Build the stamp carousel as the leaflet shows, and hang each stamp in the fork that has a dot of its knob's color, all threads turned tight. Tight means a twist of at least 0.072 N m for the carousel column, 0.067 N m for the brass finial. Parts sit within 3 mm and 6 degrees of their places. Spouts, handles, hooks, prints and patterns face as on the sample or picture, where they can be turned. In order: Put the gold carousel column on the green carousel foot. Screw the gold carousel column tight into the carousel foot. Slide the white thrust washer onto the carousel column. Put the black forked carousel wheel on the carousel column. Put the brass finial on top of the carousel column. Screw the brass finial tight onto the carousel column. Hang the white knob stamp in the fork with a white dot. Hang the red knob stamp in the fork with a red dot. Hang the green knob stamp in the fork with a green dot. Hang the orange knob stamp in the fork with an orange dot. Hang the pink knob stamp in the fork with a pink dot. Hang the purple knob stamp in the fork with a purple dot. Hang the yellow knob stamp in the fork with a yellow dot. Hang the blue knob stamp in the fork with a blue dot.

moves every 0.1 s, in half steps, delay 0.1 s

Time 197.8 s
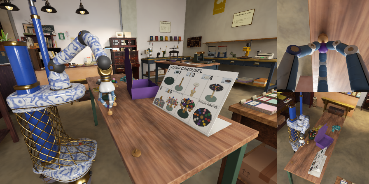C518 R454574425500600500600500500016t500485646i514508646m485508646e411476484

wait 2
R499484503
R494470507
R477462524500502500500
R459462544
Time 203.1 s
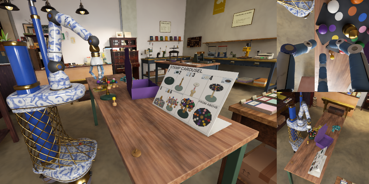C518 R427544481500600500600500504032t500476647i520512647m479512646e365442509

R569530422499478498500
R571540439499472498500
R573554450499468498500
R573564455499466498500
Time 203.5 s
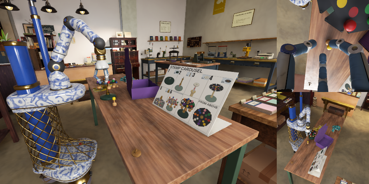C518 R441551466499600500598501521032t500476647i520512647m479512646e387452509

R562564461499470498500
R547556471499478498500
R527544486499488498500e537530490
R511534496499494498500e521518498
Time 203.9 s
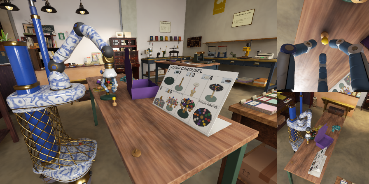C518 R453563458499600500592501539032t500476647i520512647m479512646e400461504

R504518499e507508502
hold
R500500500499500498500
hold
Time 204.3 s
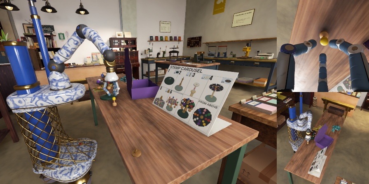C518 R454567458500600499592501540032t500476647i520512647m479512646e401462504

hold
R501506502
R503516503t500502500i499499500m502499500
R503524503t500503499i496498499m504498499
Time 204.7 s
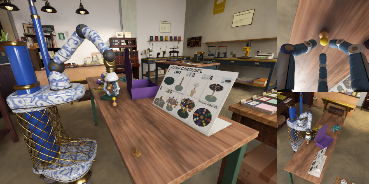C518 R454568458500600499592500540032t500476647i520512647m479512646e402463504

R503528501t500502500i499499500m501499500
R501526502t500502499i497498499m503499499
R500520500t500500501i501500500m500500501
R500512500
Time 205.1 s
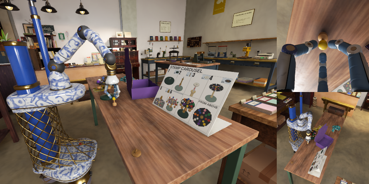C518 R455573459500600499592500540026t500479646i518510646m482511646e404465503

hold
R500500500
Rt500504500i498499501m503498500
Rt500506500i496498501m505497500
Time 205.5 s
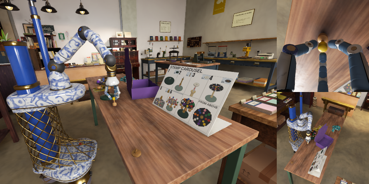C518 R455574459500600499592500540027t500479647i519511646m482511647e404466503

Rt500506499i496498500m505497499
Rt500506500i495497500m505497500
Rt500501500m501499500
Rt500503498i495497497m505497497
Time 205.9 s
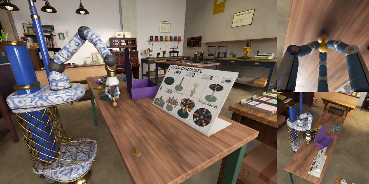C518 R455574459500600499592500540018t500484648i516509648m485508648e404466503

Rt500507496i491495495m509495495
Rt500510495i488494493m512494493
Ri489494494m511494494
hold
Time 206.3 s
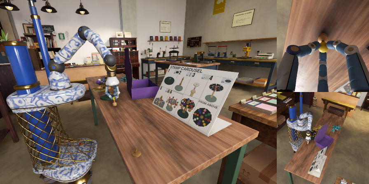C518 R455574459500600499592500540016t500485646i515508647m487508646e404466503

Rt500508496
hold
hold
R500486500
R500474500
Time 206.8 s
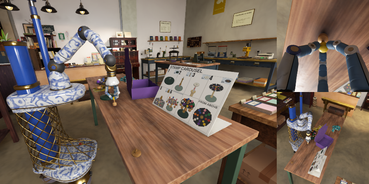C518 R455573459500600499592500540016t500485646i515508647m487508646e404465503

R496478501
R493488503500498500500
R477482507500494500500
R457464512500490500500
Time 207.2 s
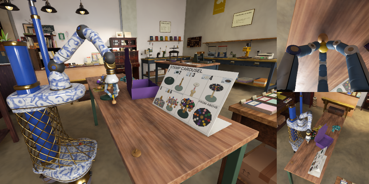C518 R453569459500600499591500542016t500485646i515508647m487508646e401462504

R437438520500488500500
R422422526501486502500e408432516
R411424536501486502500
R410436543501488502500
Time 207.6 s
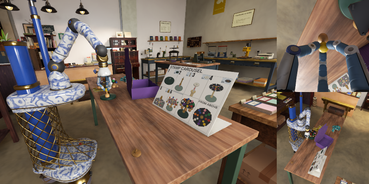C518 R437555464501600499586500550016t500485646i515508647m487508646e382449506

R427454543501490502500
R450472538
R478490536499496503500
R496500534
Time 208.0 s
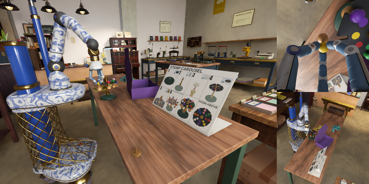C518 R426549473501600499584500554016t500485646i515508647m487508646e365441504

R502502523
hold
R501500502503500501500
hold
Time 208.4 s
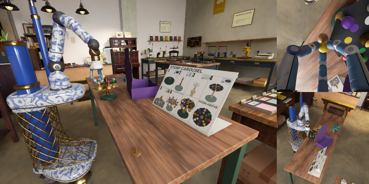C518 R426549476500600499584500555016t500485646i515508647m487508646e365441504

hold
R504500509
R505502519
R507502525
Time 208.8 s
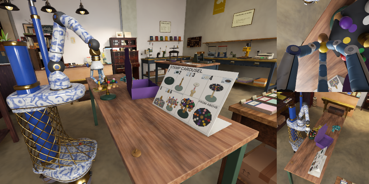C518 R427550478500600500584500555016t500485646i515508647m487508646e365442505

R508500527
R508500527
R507502525
R507504519
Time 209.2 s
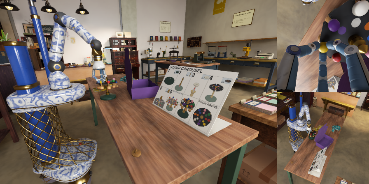C518 R429550483500600500584500555016t500485646i515508647m487508646e366442506

R504506509t500506498i491495496m508495496
R501506504t500502499i497498499m503498499
Rt500499500i501500500m499500500
Ri501501500m499501500
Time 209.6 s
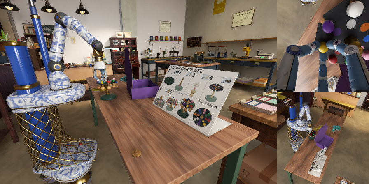C518 R429551484500600500584500555018t500484647i516509647m486508647e366442507

Rt500498500i501501500m498501500
Rt500498500i502501500m498501500
Rt500496500i503502500m496502500
Rt500496500
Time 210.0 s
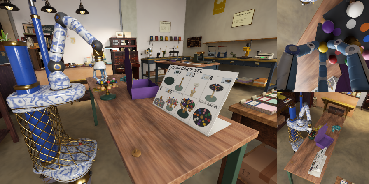C518 R429551484500600500584500555023t500481647i518510647m483509647e366442507

hold
Rm499501500
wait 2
R500484500
R501466502
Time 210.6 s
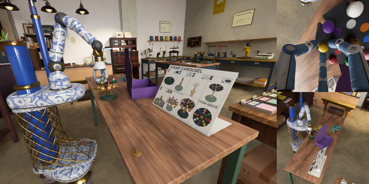C518 R429551484500600500584500555028t500478647i520511647m481511647e366442507

R501442508
R503430518500498500500t500498500i501501500m498501500
R508438542500496500500
R513456568500494500500
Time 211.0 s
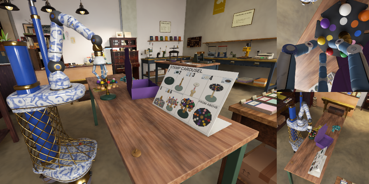C518 R430539487500600500583500555030t500477647i520512647m480511647e358440502

R518476598500494500500
R520492614500492500500
R519508621501492502500e520510552
R517520622501492502500e524514562
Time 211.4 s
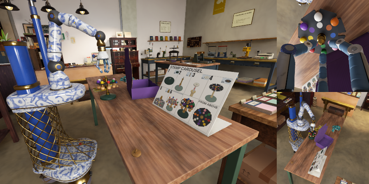C518 R433535508500600499580500559032t500476647i521512647m479512647e359440508

R514532619502492499500e524516563
R510544616502492499500
R510550614502492499500
R510552614502492499500
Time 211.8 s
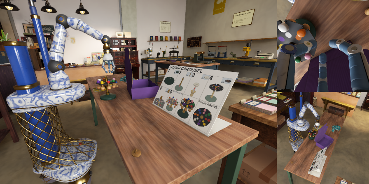C518 R436542532500600499577501564032t500476647i521512647m479512647e365445522

R507552613502492499500
R507552613502492499500
R509554612502492499500
R508554610502492499500
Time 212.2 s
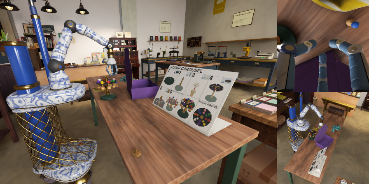C518 R437552556500600499573501568032t500476647i521512647m479512647e370453536

R505552603502492499500e520550563
R504550588502492499500e515548556
R503544557
R504536526504498499500
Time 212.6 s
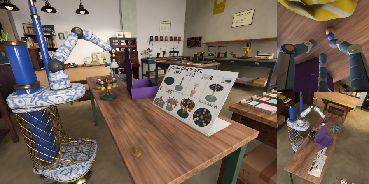C518 R438563576500600498569502572032t500476647i521512647m479512647e374462548

R503520507
hold
hold
hold
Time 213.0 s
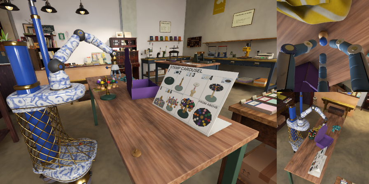C518 R439567578500600500569500573032t500476647i521512647m479512647e375464548

R502508499
R504516499i498499499m501500500
R504524499t500504499i494496498m505497498
R502528499t500502500i499499500m502499500
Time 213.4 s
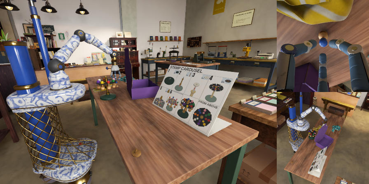C518 R439570578500600500569500572029t500477646i519511646m480511646e376465549

R500526500t500503499i496498499m504498499
R500520500t500500501i502501501m499500501
R500510500
R500504500
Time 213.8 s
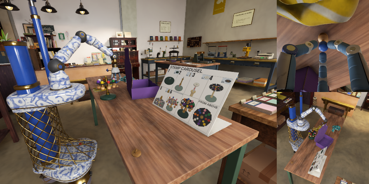C518 R439574578500600500569500573026t500479647i518510647m482510647e377467550

R500500500m499501500
Rt500504500i497498500m503499500
Rt500506500i495497500m505498500
Rt500506500
Rt500506500i495497500m505497500
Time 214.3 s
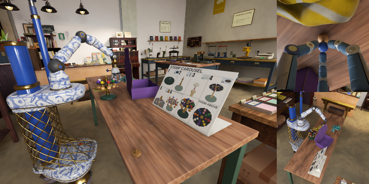C518 R439574578500600500569500573020t500483647i516509647m484509647e377467550

Rt500502499i498499499m501499499
Rt500505497i494496496m505496497
Rt500508496i489494494m509494495
Rt500510495i488493493m512493494
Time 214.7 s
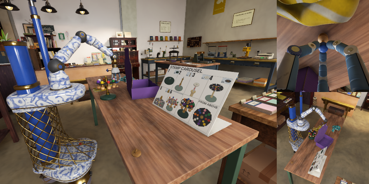C518 R439574578500600500569500573017t500484647i515509647m485508647e377467550

hold
Ri489493494m511494494
hold
hold
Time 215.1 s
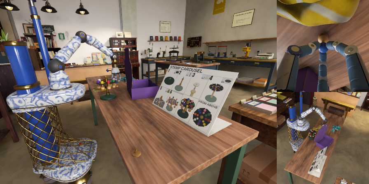C518 R439574578500600500569500573016t500485647i514508646m486508646e377467550

R501484497
R501468491
R501460470500498500500
R503460445500496500500
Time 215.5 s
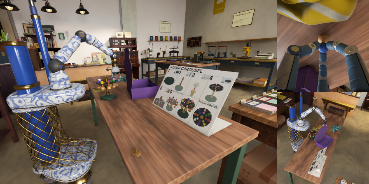C518 R439570577500600500569500573016t500485647i514508646m486508646e376464548

R504458417498494501500
R507454396498492501500e490458446
R508452386500492500500e488458440
R508452381500492500500e489460438
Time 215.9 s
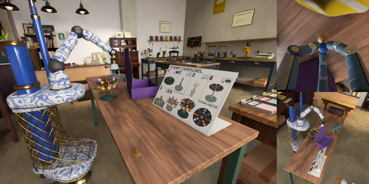C518 R441561559501600500565500576016t500485647i514508646m486508646e374455536

R506452382498492501500
R508454386498494501500
R505462402498494501500
R501472420
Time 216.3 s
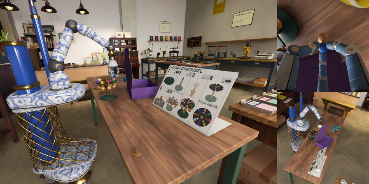C518 R442551535501600501561499579016t500485647i514508646m486508646e372448523

R495488442498498501500
R493498460
R496502478
Rm512495494
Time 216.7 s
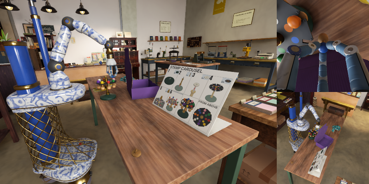C518 R441549524500600500560500580016t500485647i514508646m486508646e371446519

hold
hold
R496500491
R492500479
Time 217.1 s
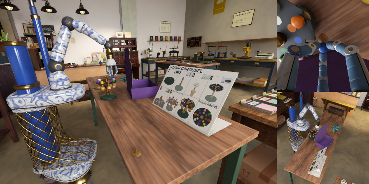C518 R441549523500600500560500580016t500485646i514508646m486509646e371446519

R490500474
R490500474
R492502473
R492502473
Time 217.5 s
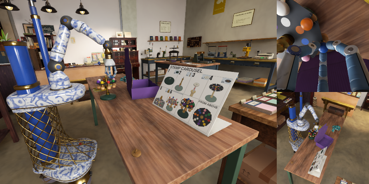C518 R439550518500600500560500580016t500485646i514508646m486509646e369445516

R494504479
R496506489t500506497i492495496m508495496
R499506496t500502499i497498499m503498499
Rt500499500i501500500m499500500
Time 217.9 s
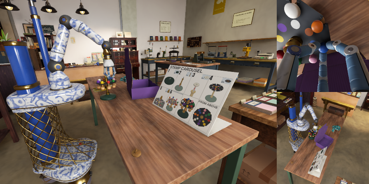C518 R438551514500600500560500580016t500485647i515508647m486509646e369445515

Rt500499500i501501500m499501500
Rt500498500i501501500m499501500
Rt500498500i502501500m498501500
Rt500495500i504502500m496502500
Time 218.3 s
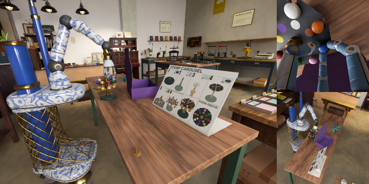C518 R438551514500600500560500580021t500483647i516509647m484510647e369445515

Ri503502500
hold
hold
hold
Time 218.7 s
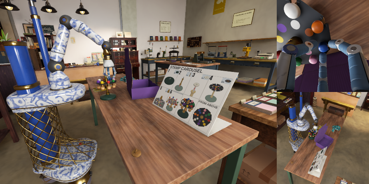C518 R438551514500600500560500580029t500478647i520511647m481512647e369445515

hold
R500486500
R499472498
R497458497
R492450495t500498500i502501500m498501500
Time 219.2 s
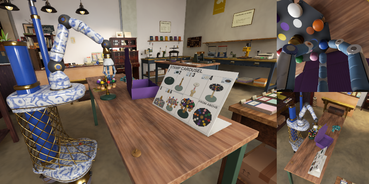C518 R438546514500600500560500580029t500478647i520511647m481512647e367443513

R484448487t500492500i506504500m493503500
R479452478t500487500i511506500m489506500
R475454473t500484500i514508500m486508500
R472454472t500483500i516509500m484509500
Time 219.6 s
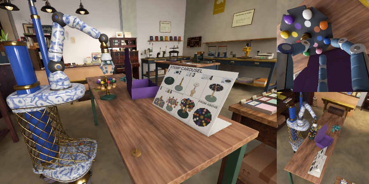C518 R434535510501600500560500580052t500465647i529517647m471517647e359440506

R470452473t500482500i516509500m484509500
R470452473t500484500i515508500m485508500
R470452473i510506499
R472454472
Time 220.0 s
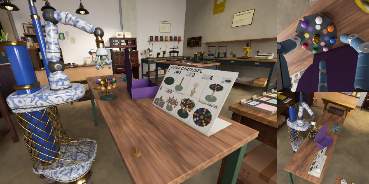C518 R428525504501600500560500580092t500445647i546527647m453526647e350438497

R477462479
R483472485
R491484493
hold
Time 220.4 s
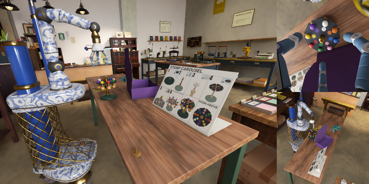C518 R424519501501600500560500580096t500444647i549528646m452527647e345438491

hold
hold
hold
hold
